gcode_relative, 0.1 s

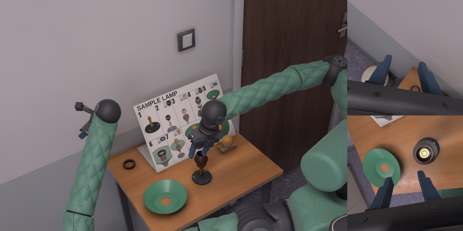R 469 353 182, 7 30 -95, 35 -90 -26, 47. L 562 755 285, 49 51 -71, 78 -61 10, 51. Camera -622 494 1220, 79 -5 -61, -11 -99 -7

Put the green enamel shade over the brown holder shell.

T1 G91 G1 X-6.5 Y2.4 Z-4.8 A1.0 B-5.0 C10.4 S47.4
